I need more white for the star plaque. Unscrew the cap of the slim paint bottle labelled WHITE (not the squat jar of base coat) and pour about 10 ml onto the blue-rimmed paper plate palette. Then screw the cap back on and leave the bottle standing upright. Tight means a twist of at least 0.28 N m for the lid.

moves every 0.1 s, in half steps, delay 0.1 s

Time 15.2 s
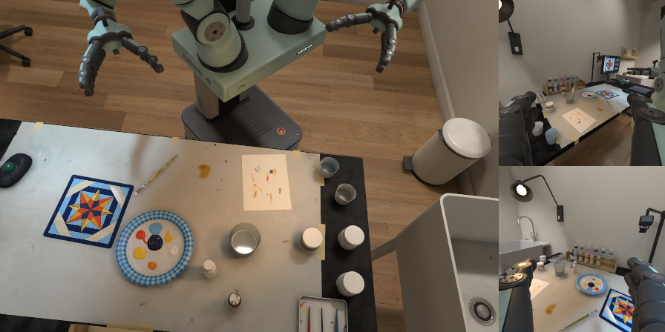C562 R428659395539507408408503461152t500408677i515590678m485590678e431575432 L585656430434507425425490566152t500592677i515409678m485409678e612574522

hold
R490504495500498500500t500504500i500497500m500497500 L500500494499502496500t500496500i500504500m500504500
R474508485500492500500t500507500i500493500m500493500 L496500482495504491500t500493500i500508500m500508500
R458514474501486502500t500510500i500490500m500490500 L493500471493508485500t500490500i500510500m500510500
R446522463501482502500t500510500i500490500m500490500 L492500463490512480500t500490500i500510500m500510500
R435528454501478502500t500509499i500490499m500490499 L494498456488514476500t500491500i500510500m500510500
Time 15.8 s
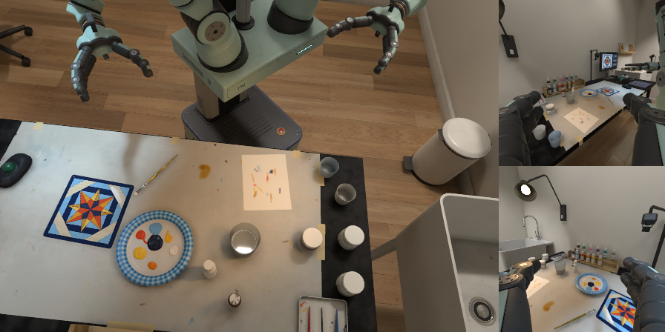C562 R420662390547508412412502453138t500419677i515579679m485579679e425580427 L584656425430510429429501570138t500581677i515421678m485421678e612574518

R430534447503474501500t500507499i500490499m500490499 L490496449485516473500t500493500i500510500m500510500
R434538437503472501500t500506500i500490500m500490500 L487496447485516471500t500494500i500510500m500510500
R440540431501472502500t500506500i500490500m500490500 L488494449483516472500t500494500i500511500m500511500
R452544427501470504500t500507500i500489500m500489500 L491494451483514474500t500493500i500511500m500511500
R462548422501470504500t500508500i500488500m500488500e457568463 L489492451481514474500t500493500i500511500m500511500
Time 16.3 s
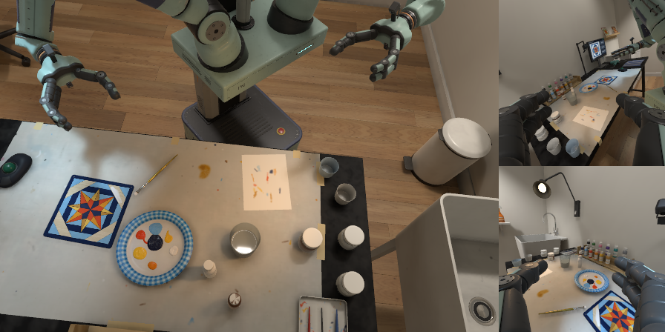C562 R404672373570510429429501430110t500430677i515563678m485563678e411596416 L581655412424519438444528578110t500570677i515437678m485437678e611576509

R478550417501470504500t500508500i500488500m500488500 L487492452481516473500t500492500i500511500m500511500
R495550418501470504500t500508500i500489500m500489500 L487490452481516473500t500492500i500511500m500511500
R514550418501472504500t500508500i500490500m500490500e484562455 L487488452481516474500t500491500i500511500m500511500
R527550420501474504500t500509500i500495500m500495500e492556454 L487490454481516474500t500491500i500512500m500512500
R538548423501478504500t500509500i500496500m500496500 L485488454479516475500t500491500i500512500m500512500
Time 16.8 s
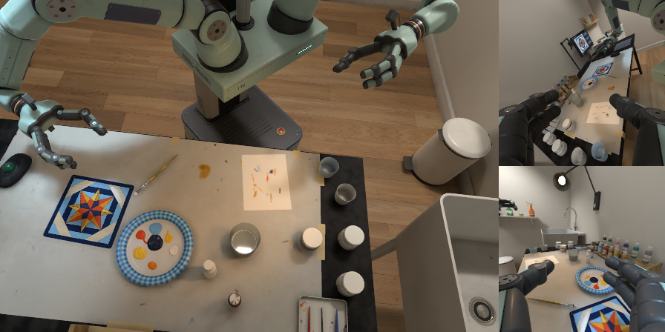C562 R404685352587512452452501413083t500442677i515548678m485548678e404614405 L577653399420528446467553578081t500558677i515454678m485454678e610577501

R548546426501480504500t500509500 L484488455479516475500t500491500i500511500m500511500
R556544432501482504500t500503500i500496500m500496500 L484488455479514475500t500491500i500505500m500505500
R560540437499484504500t500512499i500488499m500488499 L484488455479514475500t500490500i500504500m500504500
R565538440499488504500t500502500i500499500m500499500 L482486457478516476500t500489500
R569538440501490504500t500505500i500499500m500499500 L482488455478516476500t500499499
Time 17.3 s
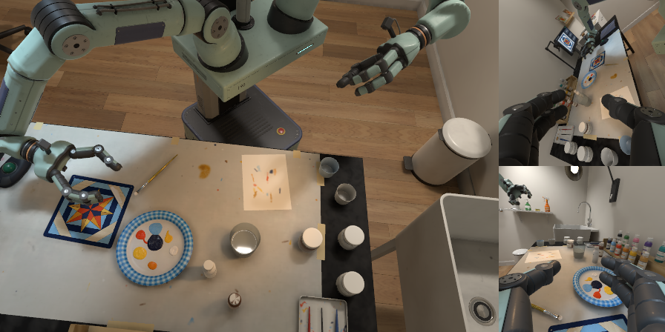C562 R419697334593515468467499405062t500455676i515540678m485540678e409626391 L572650387420537452493573568057t500543677i515464678m485464678e608579494

R570536442501490504500t500498500i500506500m500506500e542526449 L480488456480516477500t500492498i500507498m500507498
R571534446501490502500i500504500m500504500e544526453 L480488458480516477500t500497500i500500499m500500499
R573534447501492502500e544526454 L480490458478516476500t500497500i500501500m500501500
R573532447501494502500 L478490459478516476500t500499501i500497501m500497501
R576532449499496504500 L478490457478516476500t500499500
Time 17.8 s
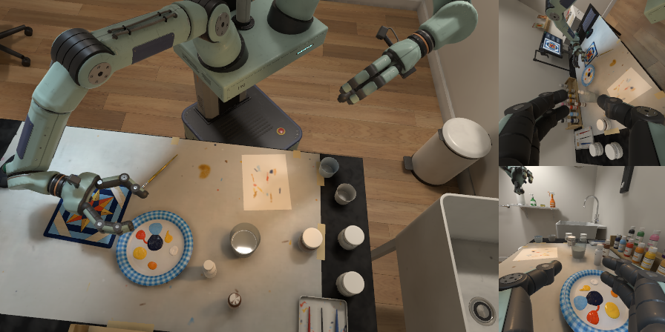C562 R439707319596517476476500403069t500453676i515545678m485545678e420633378 L567647375422546457520583552050t500538677i515466678m485466678e605581486

R576532449499498504500 L476490457478516478500
R576532449 L476494457478516478500e475506468
R573532447501500502500 L476494457478516476500e473506469
R568532449501502502500 L475496460480514477500
R561528453501506504500 L478496465483512478500
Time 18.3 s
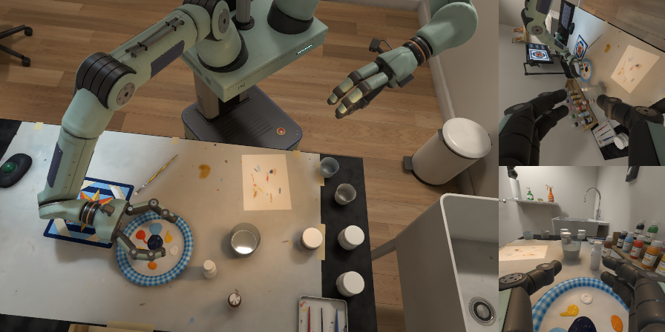C562 R459716305596519478478500403070t500453676i515545678m485545678e432640369 L560646364426554459545584530050t500537677i515465678m485465678e599583477

R549524457501508504500 L480498471484512482500
R536522461501508502500 L483500474487510485500
R525520467501510502500e527514485 L486502477490508488500
R514516472501510502500e524510488 L488498483491506490500
R507508483501508502500 L493500492494504494500
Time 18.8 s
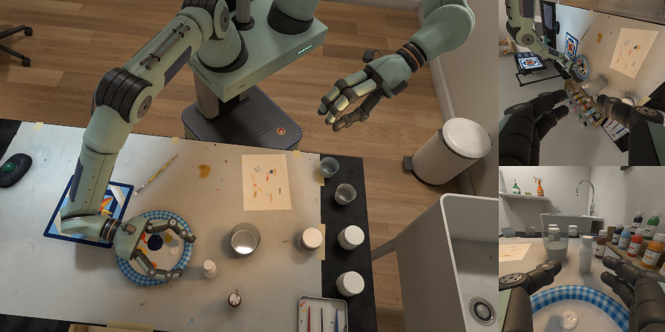C562 R468722295594521472471500404070t500453676i515545678m485545678e440644365 L556646357430559459558580516050t500537677i515465678m485465678e595586472

R500502494
hold
hold
hold
hold
R517502495t500502500i500498500m500498500
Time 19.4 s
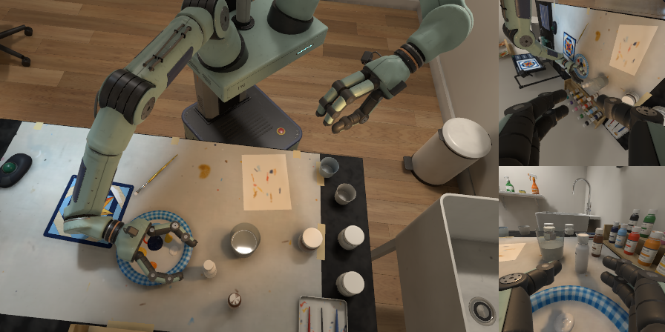C562 R468722294593521470469500405070t500453676i515545678m485545678e441643365 L556646356431559459559579514050t500537677i515465678m485465678e595586471

R534506489t500505500i500495500m500495500
R548510485
R548510487t500505500i500495500m500495500 L500500500
R546508487t500505500i500495500m500495500
R538508488t500505500i500495500m500495500
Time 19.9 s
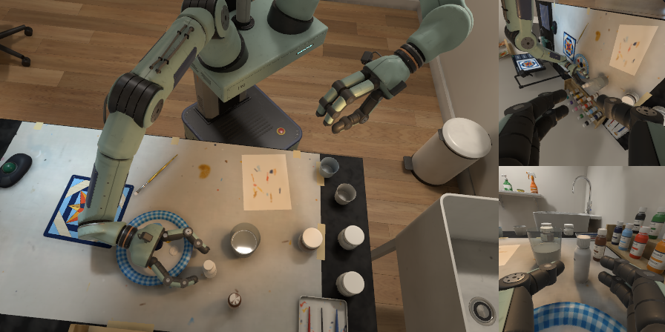C562 R479724291593521470469500405057t500459676i515539678m485539678e447644363 L556646356431559459559579514050t500537677i515465678m485465678e595586471

R529506491t500505500i500495500m500495500
R521504493t500505500i500495500m500495500
Rt500505500i500495500m500495500
R504500501t500505500i500495500m500495500
Rt500505500i500495500m500495500
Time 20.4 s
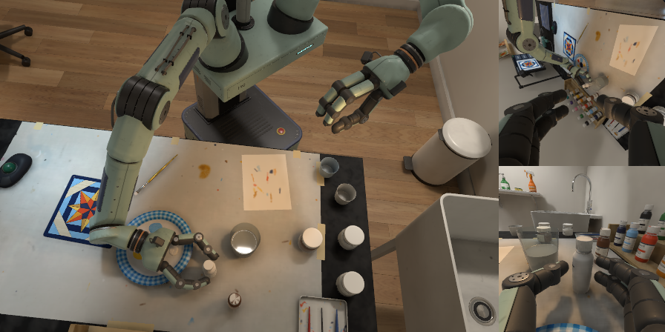C562 R484725289593521470469500405042t500467676i515532678m485532678e449644362 L556646356431559459559579514050t500537677i515465678m485465678e595586471

Rt500505500i500495500m500495500
Rt500504500i500495500m500495500
Rt500504500i500495500m500495500
Rt500504500i500495500m500495500
Rt500499500i500501500m500499500
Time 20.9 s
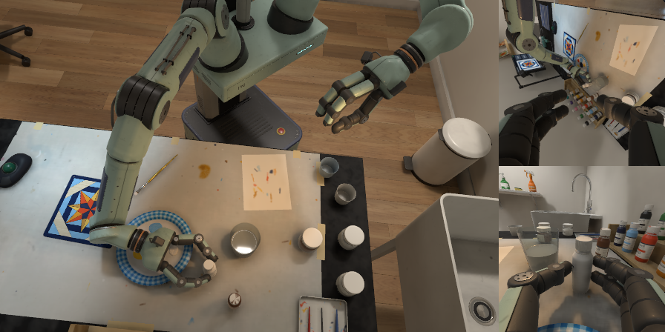C562 R484725289593521470469500405031t500472677i515526678m485526678e449644362 L556646356431559459559579514050t500537677i515465678m485465678e595586471

Rt500511496i500492497m500492497
Rt500523491i500483494m500483494
R500498500t500532486i500475491m500476491 L499502498
R502488499 L495510491503502497500
R504474499m500475491 L489520478506504494500
R511456501499500503500i500476491 L481522466507510489500
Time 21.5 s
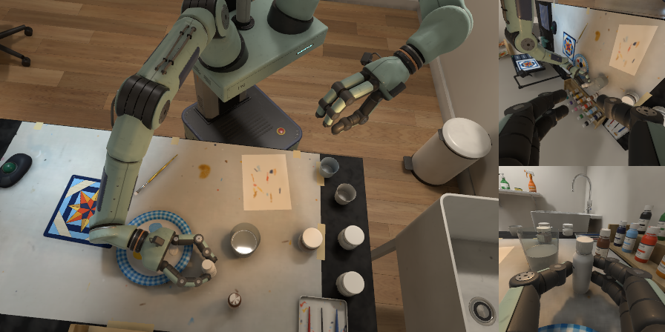C562 R484723289593521470469500405026t500476675i515524677m485524677e450642362 L555647355431561461560578515050t500537677i515465678m485465678e594588468

R518442503496502508500 L477518459506516486500
R530426503492504515500e540404519 L475504460501518483500
R544418507486504523500e556384530 L471492463496520482500
R557418513483506526500 L470490465490520482500
R561426520482506529500 L467494469486520483500
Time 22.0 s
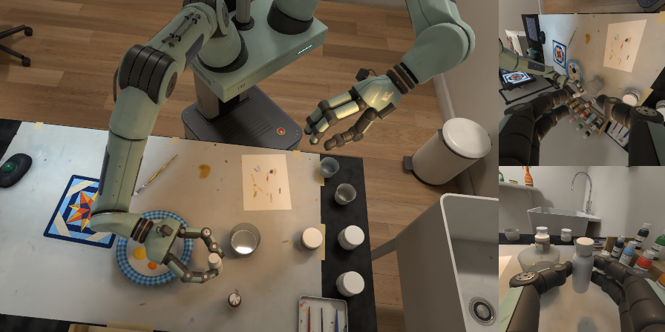C562 R492706290588531464467488407025t500476675i515524677m485524677e460616369 L548649345435571472573568506050t500537677i515465678m485465678e584601452

R560434531482506529500 L463502470482520485500
R559438540479506528500 L461510470481518485500
R556446551479506528500 L459522469481516485500
R549452562481506527500 L456528468479516486500
R535464571483506524500 L457538470479514488500
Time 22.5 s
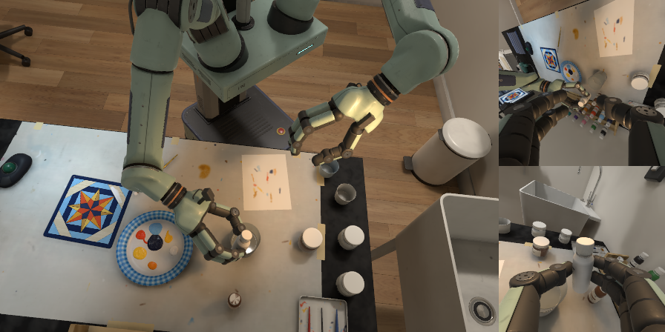C562 R507690300576544452467463413025t500476675i515524677m485524677e468587390 L538653337441576472581556482050t500537677i515465678m485465678e576609445

R523474572483504520500 L459538471482512489500
R512484565486502517500 L463536476484510490500
R505490555490502514500 L470534478487506492500
R501494544493500511500 L478526484490504495500
R498496534496500506500 L484520490492504496500
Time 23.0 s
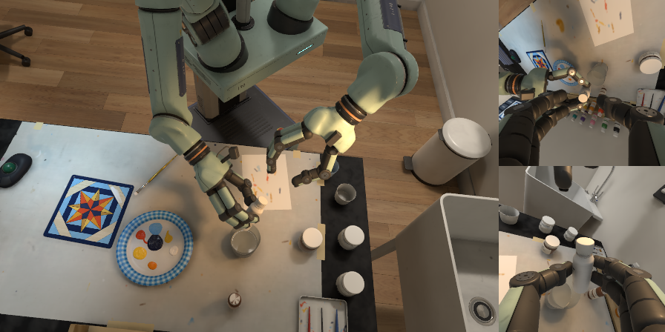C562 R511685317566549443471446421025t500476675i515524677m485524677e464576406 L529662330445577467583545467050t500537677i515465678m485465678e570612442

R497498518499500503500 L492512494
hold
hold
hold
hold
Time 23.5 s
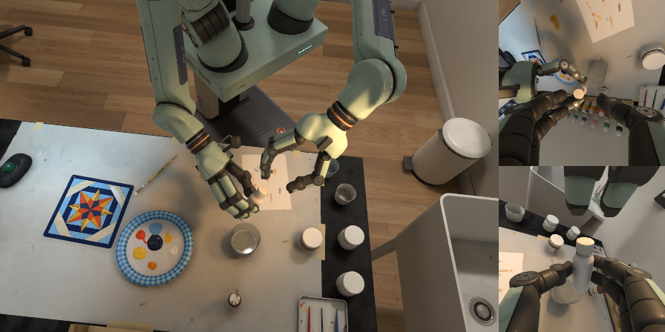C562 R511685320565549442472445422025t500476675i515524677m485524677e463575407 L527664329446576465583543464050t500537677i515465678m485465678e570612442

Rt500527488i500479492m500477491 L489506497499496496500t500498500i500502500m500502500
Rt500523491i500482494m500480493 L477516493497494490500t500495500i500505500m500505500
R500500500t500520493i500484495m500482494 L468522491496494489500i500505500m500505500
Rt500518494i500485496m500484495 L469526489496492489500t500495500i500505500m500505500
Rt500517494i500487496m500485495 L477526486498494492500t500495500i500504500m500504500
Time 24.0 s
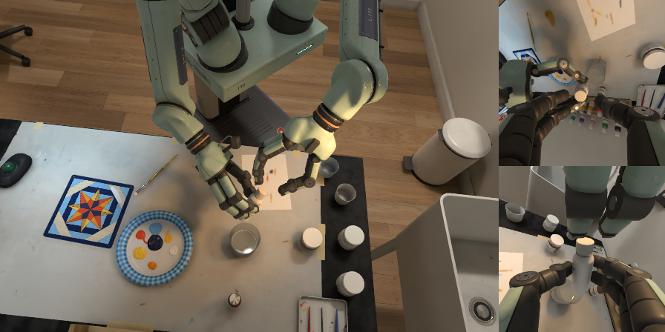C562 R511685320565549442472445421026t500475676i515524677m485524678e463575407 L522669327453579461587536468040t500532676i515470678m485470678e564611442

Rt500516494i500488496m500486495 L482524489t500496499i500503499m500503499
L489518491t500499500i500501500m500501500
Rt500515495i500489497m500487496 L491514492t500498500i500502500m500502500
R501498502m500488496 L494508495t500493499i500505499m500505499
L497504497t500499500i500501500m500501500
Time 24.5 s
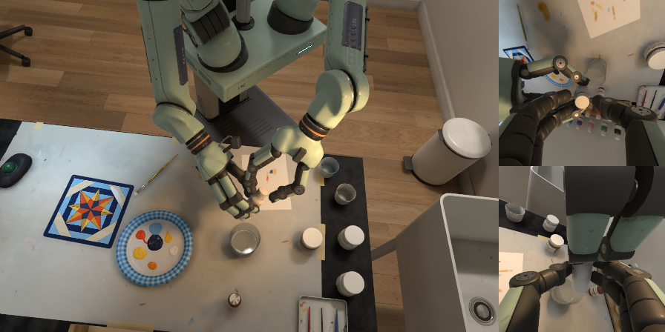C562 R511685320565549442472445421027t500475676i515524678m485524678e463575407 L518674324454580461588535468030t500527676i515474678m485474678e561615440

Rt500514495
Li500498501m500498501
Lt500502501
hold
L501500502t500499500i500502500m500502500
L503502501t500495500i500505500m500505500
L503502501i500505500m500505500
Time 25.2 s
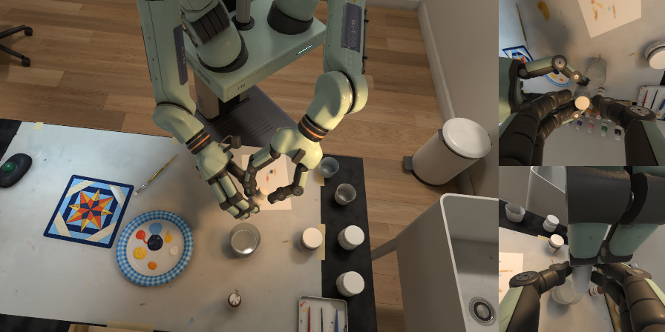C562 R511685320565549442472445421027t500475676i515524678m485524678e463575407 L518674324454580460588535468031t500528677i515474678m485474678e561615440

Ri500490496 L503502501t500495500i500505500m500505500
Lt500495500i500505500m500505500
Lt500495500i500505500m500505500
Ri500490497 Lt500495500i500505500m500505500
Lt500500499i500501500m500506500
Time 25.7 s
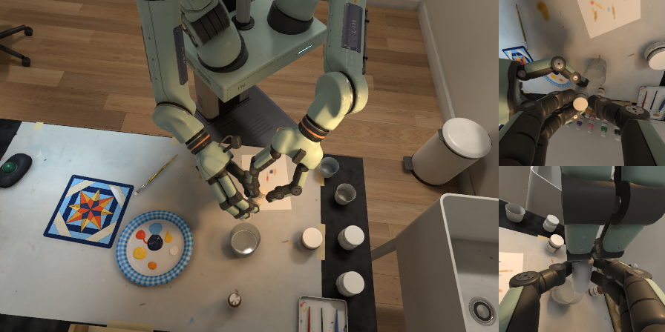C562 R511685320565549442472445421027t500475676i515524677m485524678e463575407 L519674324454580460588535468017t500520677i515481679m485482678e562615440

Lt500494498i500505498m500504498
Lt500482492i500514494m500513494
Lt500475489i500518492m500516492
hold
Lt500478490
